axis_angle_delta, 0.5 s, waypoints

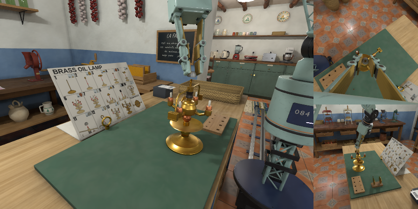R 707 -433 300, 29 29 -91, 71 -71 0, 26. Camera 1181 -260 355, -79 -50 -35, -55 84 3

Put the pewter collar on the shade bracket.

position: 0.1 0.0 -1.1; rotation: -0.38 0.92 0.12 0.1; gripper: 1.9
